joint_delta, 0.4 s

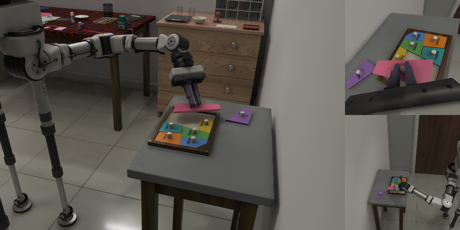R joints -84 86 80 104 66 58 36, 769 141 827, 49 -57 -66, -76 -65 -2, 13. Torso joints 448. Base. Camera 987 -734 1262, -28 83 -48, 94 34 3

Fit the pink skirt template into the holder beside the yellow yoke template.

R509458488440444601661488 B500500500
